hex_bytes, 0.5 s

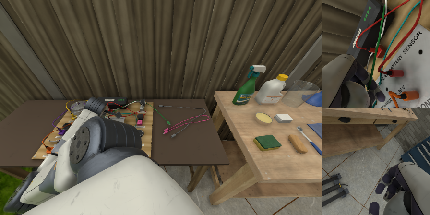R 538 356 -304, 0 100 0, 85 0 52, 6, tips 18 32 106, 18 62 108, 7 44 74, -10 40 66, -22 39 59. L -359 563 490, -44 90 -6, 1 -7 -100, 0, tips 9 -53 117, 20 -35 117, 7 -45 62, -10 -43 56, -22 -42 50. Base. Head 58 43. Camera 1448, 0 69 73, 100 0 0

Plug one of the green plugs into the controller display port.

800800800800800800EE08008008008008008008008008008008008008008008008038067FE7F87FE80FFFF7E18DE8A37CF7358AC8007F67F28008008007FB7F3800800800800800800
